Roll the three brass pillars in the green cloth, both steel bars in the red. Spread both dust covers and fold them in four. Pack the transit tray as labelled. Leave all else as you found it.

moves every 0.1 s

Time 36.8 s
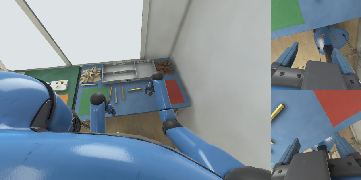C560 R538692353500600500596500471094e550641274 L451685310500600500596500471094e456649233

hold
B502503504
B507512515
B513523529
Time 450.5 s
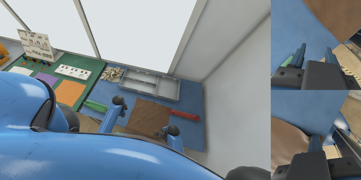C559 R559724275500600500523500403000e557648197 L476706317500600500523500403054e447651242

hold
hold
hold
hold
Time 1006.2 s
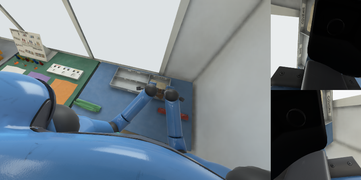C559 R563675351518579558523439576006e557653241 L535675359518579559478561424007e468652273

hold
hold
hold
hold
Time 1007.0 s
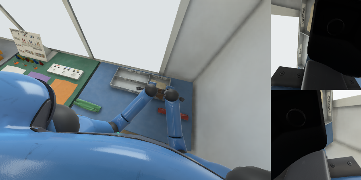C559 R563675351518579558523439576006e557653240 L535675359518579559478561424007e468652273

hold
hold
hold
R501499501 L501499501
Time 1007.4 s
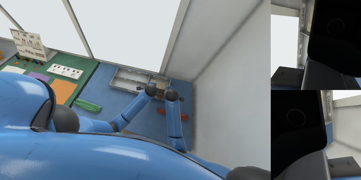C560 R563675351518579558523439576006e557653240 L535675359518579559478561424007e468652273

R501499504 L501499504501500500500
R503499509501500500500 L502500509
R504499513502500499500 L504500513502500500500
R506499517503500499500 L506499518502500499500
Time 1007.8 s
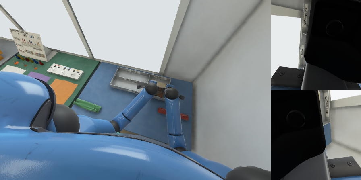C559 R565675355518578560522437575006e557652243 L537675363518578560478563426007e470651275

R507499520503500499500 L507499520502500499500
R507498522503500499500 L507499522503500500500
R507498523503501499500 L507499523503500500500
R507499522503501499500 L508498523503500499500
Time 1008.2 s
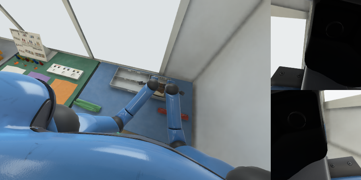C560 R568675365520575563522434572006e557651250 L540675373519575563478566428007e474649280

R507499522503500499500 L507499523503500499500
R507498523503500499500 L507500523503500499500
R507499523503500499500 L507500523503500499500
R508500523503500499500 L507500522503500499500
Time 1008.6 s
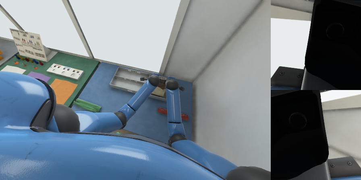C560 R571675375521572566521431569006e558649257 L543675384520572567479569431007e478647286

R507500523503500500500 L507500523
R507500523503500500500 L507500523502500499500
R507500522502500499500 L507500523503500499500
R507500522502500499500 L506500523503500500500
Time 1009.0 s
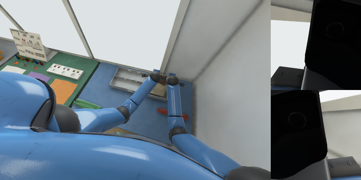C560 R574675386521569569520428566006e559646265 L547675394521569569480572434007e482643292

R507499523503500499500 L506499523503500499500
R507500523503500499500 L507500522503500499500
R507500522503500499500 L507501522502500499500
R507501521503500499500 L506501521502500499500
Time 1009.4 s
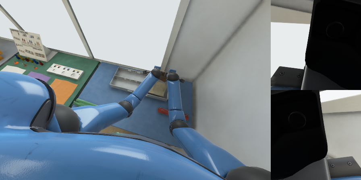C560 R577675396522566572519425563006e560642273 L550676404522566571481575436007e486638299

R506502519 L506502520503500499500
R505503516502500499500 L505504517503500500500
R504505514503500499500 L504505513502500500500
R503507510 L503507510502500499500
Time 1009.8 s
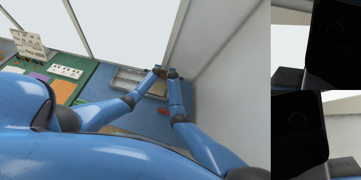C560 R579678403523563574519423561006e561638279 L552678411522564574481577439007e489633305

R503508507502500500500 L502508508502500499500
R502509505 L502508506
R501509504501500499500 L501509504501500500500
R501508504501500499500 L501509503
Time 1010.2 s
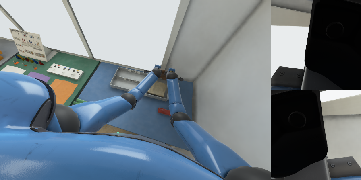C560 R580682406523562575518422559006e561636282 L553682414523562575482578440007e491631308

R501508503 L501507502
R501506501 L500506501
R500504500 L500505501
R500503500 L500503501
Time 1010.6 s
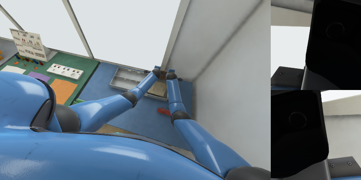C560 R580685406523562575518421559006e561635283 L553685415523562575482578441007e492629309

hold
R500500500 L500500500
hold
hold
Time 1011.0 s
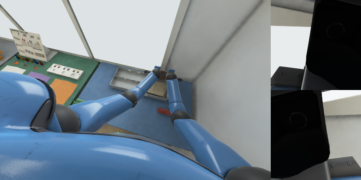C560 R580685407523562575518421559006e561635284 L553685415523562575482578441007e492629310

hold
hold
hold
R500500499 L499500499
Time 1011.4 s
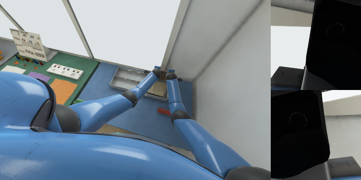C560 R580685407523562575518421559006e561635284 L553685415523562575482578441007e492629310

R500501498 L499501498
R499501497 L499501497
R499502496 L499501496
R499503495 L498503495
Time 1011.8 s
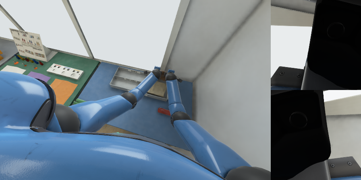C560 R580686405523562575518421559006e561636283 L553686414523562575482578441007e492630308

R498504493499500501500 L498504493
R497504492 L497504492499500500500
R498503491499500500500 L497504492
R497503491 L497504491499500500500
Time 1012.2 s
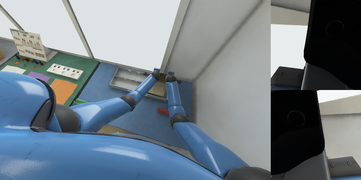C560 R579688402523563574519423560006e561638280 L552688410523563574482578440007e490633306

R497504490499500500500 L497504489499500501500
R497503489499500501500 L496503488499500501500
R496503487498500501500 L496503488498500500500
R496504487 L496503488498500500500
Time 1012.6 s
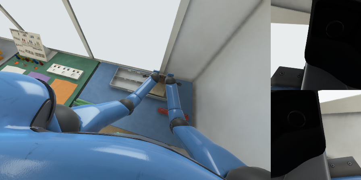C560 R577689397522565573519424562006e560641275 L550689405522565572481576438007e488636302

R496504487498500500500 L496504487498500501500
R496504487498500500500 L496505487498500501500
R496506487498500501500 L496506487498499501500
R496507487498500501500 L496506487498500501500
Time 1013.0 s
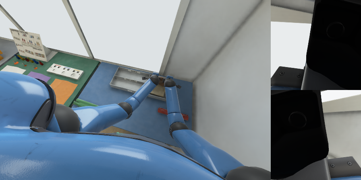C560 R576692391522567571520426564006e559643271 L548692399521568570480574435007e485639298

R496506486498500501500 L495507486498500501500
R496507486497500501500 L496507487498500501500
R496508487 L496509487498500501500
R496510487498500500500 L496509488498500500500
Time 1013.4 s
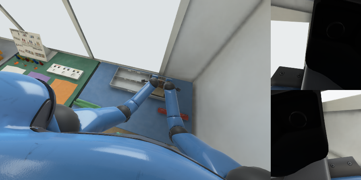C560 R574695385521570568521429567006e559645266 L547696394521570568479571433007e483642294

R496511488497500501500 L496511487497500500500
R496512488497500501500 L496511488497500501500
R497512489498500501500 L496513489497500501500
R497513489498500501500 L496513489498500501500
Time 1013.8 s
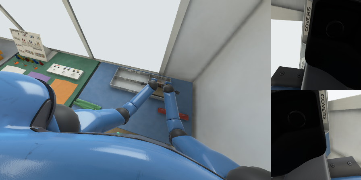C560 R572701380520573566522431569006e558647263 L545701388520573565479568430007e481644291

R497513489497500501500 L497512490498500501500
R497512490 L497512491498500501500
R498512492498500500500 L497513491498500501500
R498513493497500500500 L497513492498500501500
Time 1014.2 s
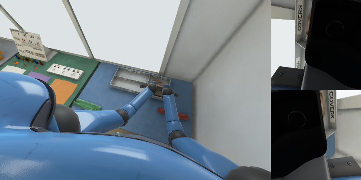C560 R571706376519575563522434572006e558648261 L544707384519575563478566428007e480645289

R498512493498500501500 L498512493497500501500
R498511493498500501500 L498511494
R498511494 L498510494498500500500
R498510495498500500500 L498510494
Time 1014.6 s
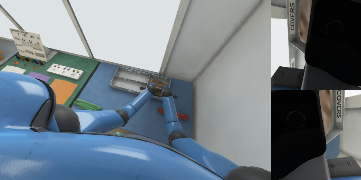C560 R570712374519577561522436574006e558648260 L543712382519577561477563426007e480645289

R499509495 L499509496499500500500
R499508496499500501500 L499509496499500501500
R499508496499500501500 L499508497499499501500
R499507497 L499507497499499500500
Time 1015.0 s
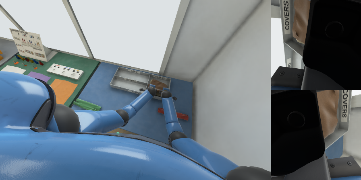C560 R570715372518578560523438575006e558648260 L542715380518578560477562425007e481645289

R499505497499500500500 L499505498499500500500
R499503498 L499504498
R500502499499500500500
hold
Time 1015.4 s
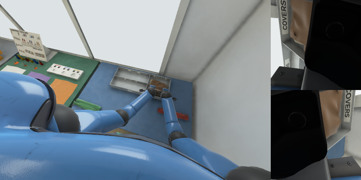C560 R570717371518579559523438575006e558648260 L542717380518579559477562425007e481645289

R500500500
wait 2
R500498500 L499499500
R500497500 L500498500
R500495501501500500500 L500495501
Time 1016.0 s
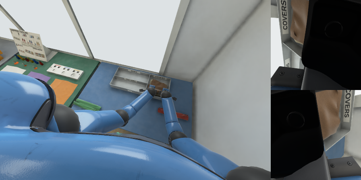C560 R570716371518579559523439576006e558648260 L542717380518579559477562425007e480645289

R501493502 L500492502
R501490502501500500500 L500491502501500500500
R501489503501500499500 L501489503502500500500
R501487504502500499500 L502487504502500499500
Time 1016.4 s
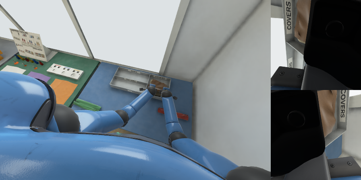C560 R570713372518578560523437574006e558648259 L542713381518578560477563426007e480645288

R502486505 L502486505502500499500
R502485506502500500500 L501485506
R502484508502500499500 L502484508502500500500
R503483508502500499500 L503483509502500499500
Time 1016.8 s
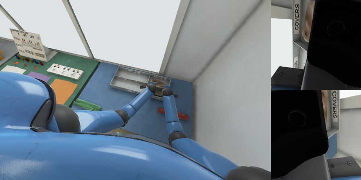C560 R571706375519576562522435573006e558648260 L543706384519576562478565427007e480645289

R503483509502500499500 L503483509502500499500
R503483509502500499500 L503483509502500500500
R503482510502500499500 L503482510503500500500
R503482509502500500500 L503482510
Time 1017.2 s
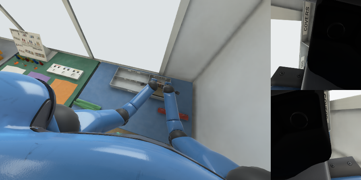C560 R572699379520574565521432571006e558647262 L545698388520573565478568430007e481644290

R503482509502500500500 L502483509502500499500
R503482509502500499500 L502482509
R503483509502500499500 L502483509502500500500
R503482508 L503482509
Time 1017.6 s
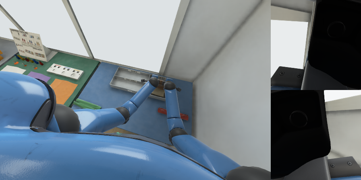C560 R573691383520572567520430569006e559646264 L546691392520572567479570432007e482643292

R503481508501500500500 L502482508501500500500
R503482508501500500500 L502482508501500499500
R502483507501501500500 L502482507
R501482505 L501483505501499500500
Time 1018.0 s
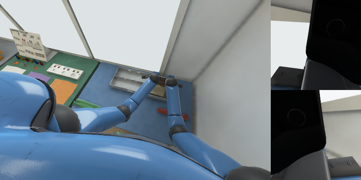C560 R575683387521570568521429567006e559645267 L547683395521570568479571433007e483642294

R500483502501500499500 L500484502
R500484499 L500484498501500500500
R499485495 L499484496
R498486492 L498486492
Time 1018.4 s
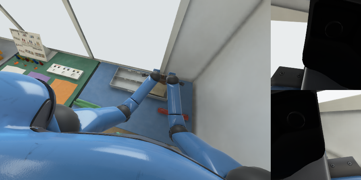C560 R574676387521570568520428567006e559645267 L547676395521570569480572433007e483642294

R497488490 L497488489
R496490487 L496491487
R495493485 L495493486499500500500
R495496484499500501500 L495495484
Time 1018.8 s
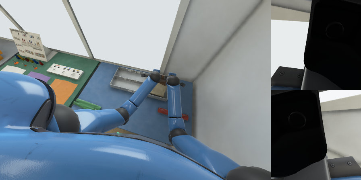C560 R573672381521570569520428567006e558647263 L545672390521570568480571433007e481644290

R495498483 L495497483499500501500
R495498482499500500500 L494499482
R495499483498500500500 L495499483499500500500
R495499486 L495500486
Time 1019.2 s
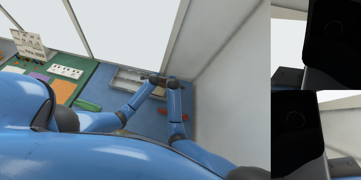C560 R571671374520571567521430568006e558649257 L543671382520571567479570432007e478647285

R496500488 L496499489499500500500
R498500492 L498499492
R499500495 L499500496
L499500498
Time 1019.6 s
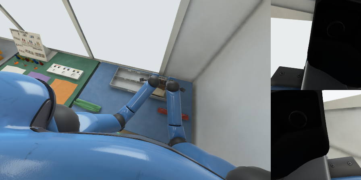C559 R569671370520572567521430568006e557650254 L542671378521572567479570431007e476648283

hold
L500500500
hold
hold
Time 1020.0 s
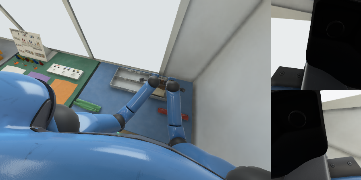C560 R569671370520572567521430569006e557650254 L542671378521572566479570431007e476648283

hold
hold
hold
hold
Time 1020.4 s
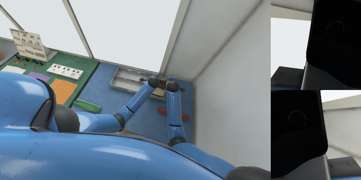C560 R569671370520572567521430569006e557650254 L542671378521572567479570431007e476648283

hold
hold
B497503500
B492511500
B486520500
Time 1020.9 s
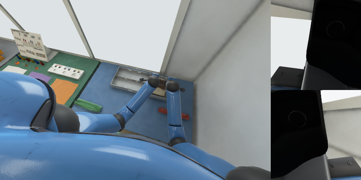C560 R568672370520572567521431569006e556650253 L541671378520572566479569431007e475648283

L496498498500500500500 B480527500
L494498498 B476532499
B473536499
B472537500
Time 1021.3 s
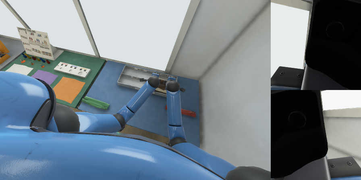C559 R570671370520572567521430569006e561650255 L542671378520572566479569431007e479648284

B473536500
B476532499
B480527499
B485521500
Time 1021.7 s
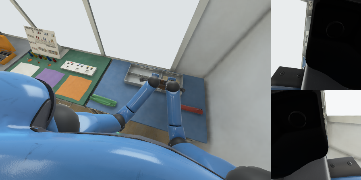C559 R570671370521572567521430568006e560650254 L542671378520572566479570431007e478648284

B491513500
hold
hold
R504501501499500501500
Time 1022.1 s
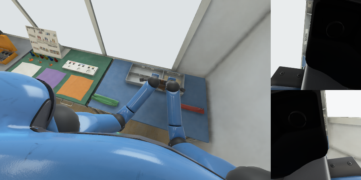C560 R569671370520572567521430569006e557650254 L542671378520572566479569431007e476648283

hold
hold
hold
hold
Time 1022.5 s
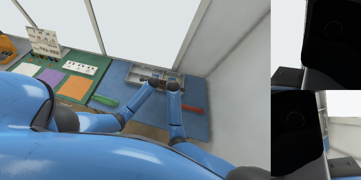C559 R569671370520572566521431569006e558650254 L542671378520572566479569431007e477648283

hold
hold
hold
hold
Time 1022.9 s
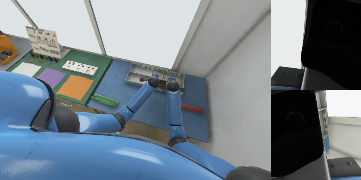C560 R569671370520572566521431569006e557650254 L542671378520572566479569431007e476648283

hold
hold
hold
hold
